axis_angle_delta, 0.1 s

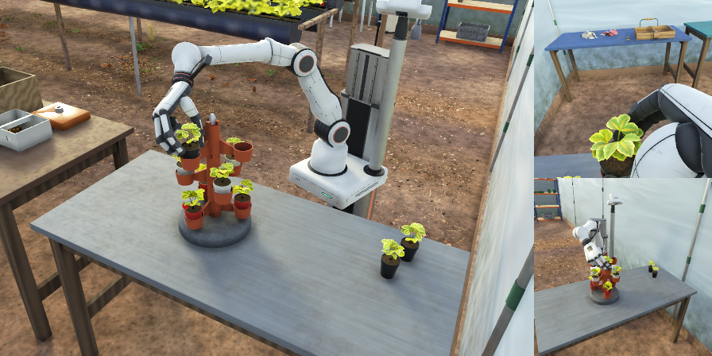R 762 1 346, 0 61 -79, 100 0 -1, 50, tips 22 30 176, 34 102 178, 9 101 178, -15 61 79, -31 60 72. Base. Camera 1424 971 967, -61 -59 -53, -72 70 4

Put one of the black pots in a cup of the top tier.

position: 0.0 0.0 0.0; gripper: 3.6; thumb: -0.1 0.0 0.0; index: 0.0 -0.1 0.0; middle: 0.0 -0.1 0.0; ring: 0.0 0.1 0.0; little: 0.1 0.0 0.0
base: 0.0 0.0 0.0
